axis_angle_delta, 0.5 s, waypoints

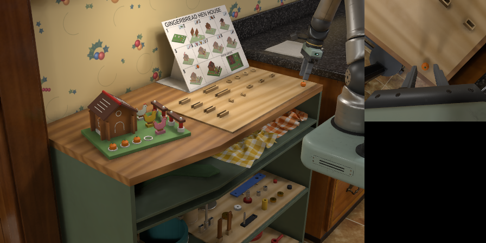R 404 -321 57, 14 15 -98, 71 -70 0, 38. Base. Camera -483 1436 748, 60 -68 -43, -75 -66 -1

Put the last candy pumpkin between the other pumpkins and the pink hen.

position: -0.2 -0.1 -2.7; rotation: 0.61 0.50 -0.61 0.1
base: 0.0 0.0 0.0
